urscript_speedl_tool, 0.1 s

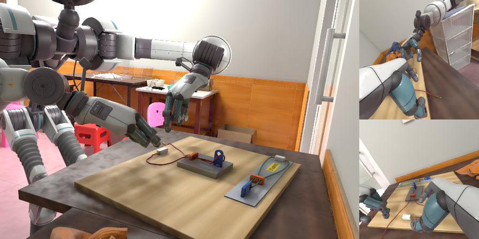R -75 224 696, 50 64 58, 76 -1 -65, 36, tips 22 18 154, 22 94 155, 9 54 93. L -2 225 848, -13 99 -1, 41 6 91, 36, tips 23 -21 140, 22 -100 149, 9 -55 93. Base. Camera 1078, 1 24 97, 100 -6 0

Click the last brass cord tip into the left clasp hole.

speedl(in_tool([0.005, -0.005, 0.025, -0.11, 0.33, 0.04]), a=5) # right
rq_move(205) # right
set_thumb([-0.003, 0.025, 0.000]) # right
set_index([0.000, -0.036, 0.001]) # right
set_middle([0.000, 0.000, 0.000]) # right
speedl(in_tool([0.023, -0.011, 0.033, -0.20, -0.20, 1.13]), a=5) # left
rq_move(196) # left
set_thumb([0.002, -0.041, -0.015]) # left
set_index([0.005, 0.031, -0.038]) # left
set_middle([0.000, 0.000, 0.000]) # left
set_base([0.000, 0.000, 0.00])
